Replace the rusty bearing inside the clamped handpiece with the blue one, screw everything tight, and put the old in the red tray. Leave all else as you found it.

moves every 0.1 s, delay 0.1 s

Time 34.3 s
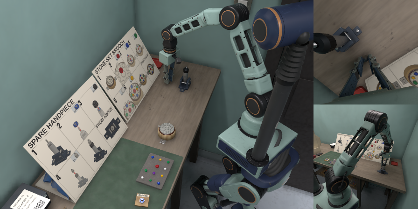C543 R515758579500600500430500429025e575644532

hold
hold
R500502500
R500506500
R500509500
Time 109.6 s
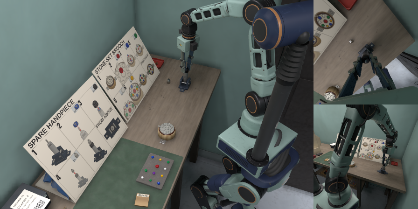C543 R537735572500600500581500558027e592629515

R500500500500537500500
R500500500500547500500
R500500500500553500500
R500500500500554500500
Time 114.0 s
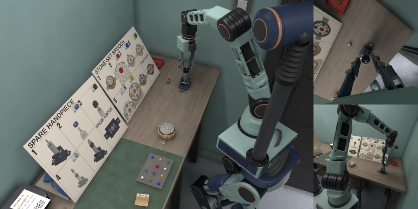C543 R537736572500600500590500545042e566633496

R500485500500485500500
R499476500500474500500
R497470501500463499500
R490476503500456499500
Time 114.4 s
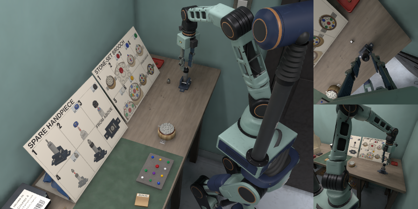C543 R537729572500600500577500564042e570631496

R482488505500453500497
R477497506499451500500
R476500507500451500500
R476502507500451500500
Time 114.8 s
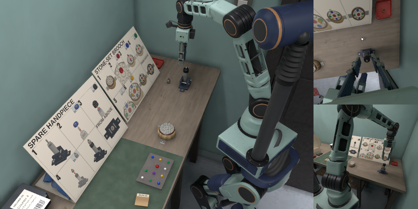C543 R530722574500600500519500598039e571632500

R478503506500451500500
R480507505500451500500
R483510504500450500497
R486514503500450501500
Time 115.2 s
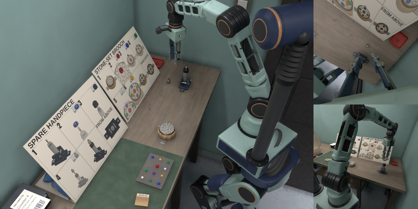C543 R520724577501600500448501585039e567635506

R490517503500451501497
R493521502500450500500
R496524501500450500500
R498527501500451500500
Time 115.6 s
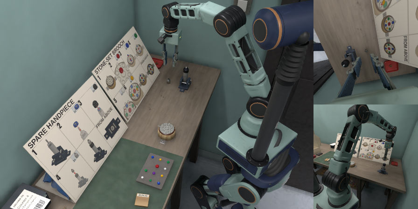C543 R516731578500600500403501526035e565637511

R500528501500451501500e499504509
R500527500500455501500
R500524499500460500500
R500517500501470500500
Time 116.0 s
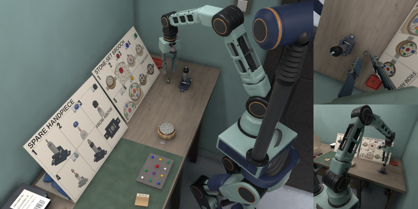C543 R515743578500600500410500456035e565639515

R500511500500480500500
R501506500500489500500
hold
hold
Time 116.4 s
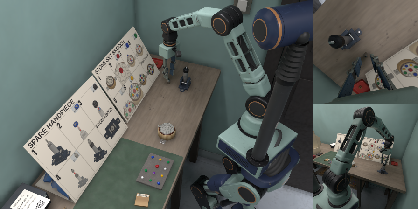C543 R515749579500600500430500429035e565641518

hold
hold
R500506500
R500513500
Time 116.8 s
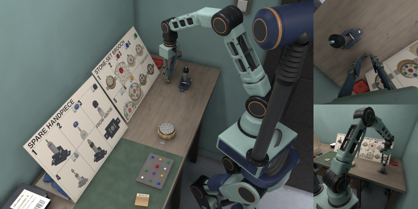C543 R515749579500600500430500429035e565640518

R500518499
R500519499
R500516500
R500513500
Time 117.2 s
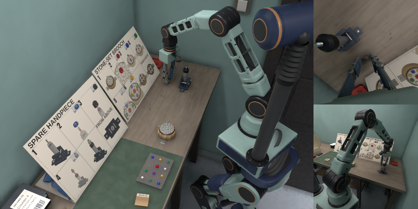C543 R515757578500600500430500429035e563642519

R500507500
hold
hold
R500500500500500500465
hold
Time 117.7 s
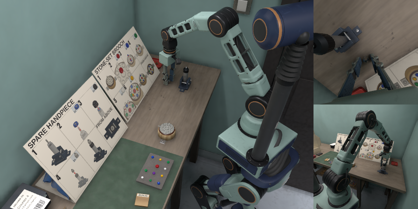C543 R515759578500600500430500429035e562644520

hold
hold
hold
hold
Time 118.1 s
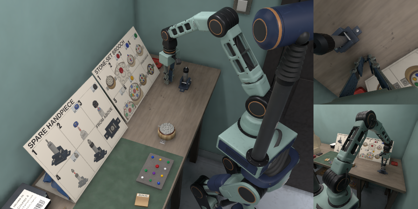C543 R515759578500600500430500429019e562644521

hold
hold
R500493500500491500500
R500486500500480500500
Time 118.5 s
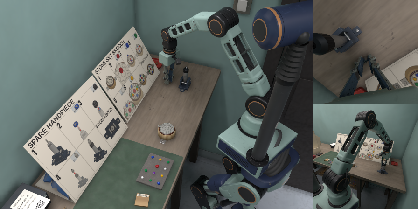C543 R515759578500600500431500428019e562644520

R500478500500469500500
R500473500500460500500
R500468500500454500500
R500466500500450500500
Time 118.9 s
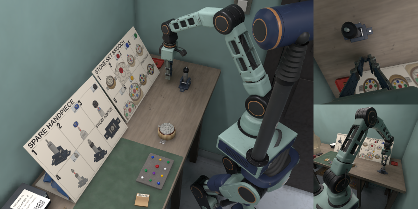C543 R515749578500600500475500403019e567641520

R500465500500449500500
R500466500500449500500
R502467500500448500500
R505471499500449499500
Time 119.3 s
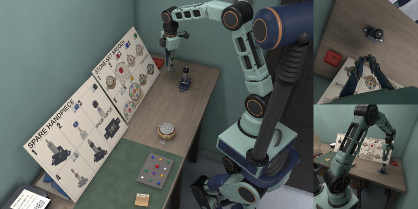C543 R515734578500600500549501413019e574637520

R510476497500448499500
R514481496500448500500
R520487495500449500500
R525492494500448500500
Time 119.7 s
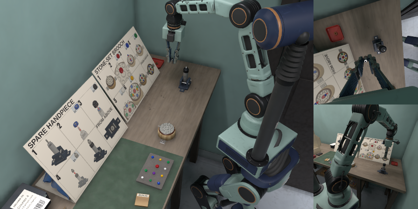C543 R520724577500600501596500473019e581634519

R528496493500449500500
R529498492500451499500
R520500494500465499500
R511501497500479499500
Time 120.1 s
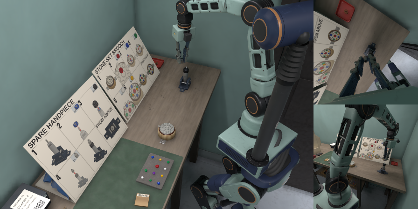C543 R532722574500600501590500544019e590629514

R506503499499487499500
R505503499499488500500e508500505
R505503498499488500500e519502513
R507502498500489500500e526504519
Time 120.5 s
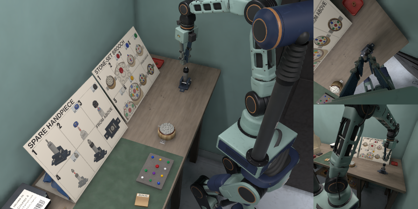C543 R535724573500600500578500562019e593629514

R506502499500488500500e529507523
R503504499500486501500e529511527
R501505499499487501500e524512525
R500503500e513508515
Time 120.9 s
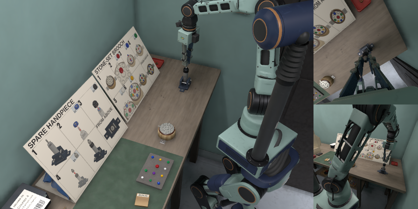C543 R537725573500600500565500576019e605632523

R499500500500498500500e503503505
hold
hold
hold
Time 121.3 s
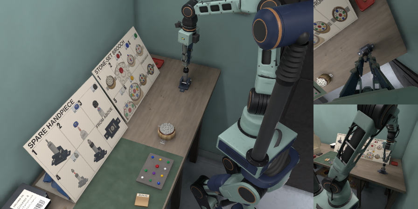C543 R537726573500600500562500578019e608634527

R500505500
R500509500e503504507
R500510500e505505510
R500507500e505504508
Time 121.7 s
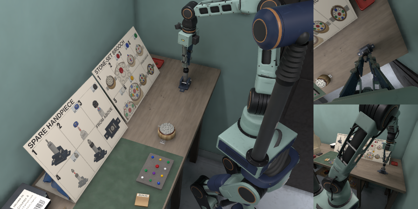C543 R537728573500600500562500578019e608635528

R500504499e503503505
R500502500e501501502
hold
hold
R500502500500512500500e503503504
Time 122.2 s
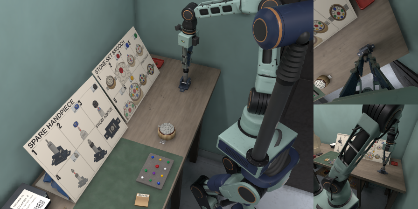C543 R537729573500600500562500578019e610636530

R500502500500526500500
R500502500500539500500
R499502500500549500500
R499502500499554500500
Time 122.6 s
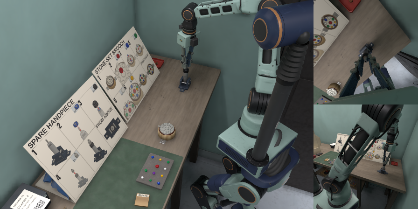C543 R537729573500600500585500553019e609635529

R499502500499555500500
R499502500500555500500
R499502500500555500500
R499502500500555500500
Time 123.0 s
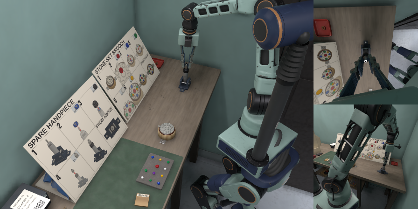C543 R537729573500600500597500476019e603632523

R499501500500555500500
R499501500499555500500
R499501500499555500500
R499501500500555500500
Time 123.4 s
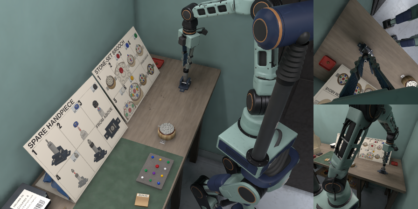C543 R537729573500600500548500412019e599630519

R498501501500555500500
R498501501499556500500
R499501501499556500500
R499501501500554500500
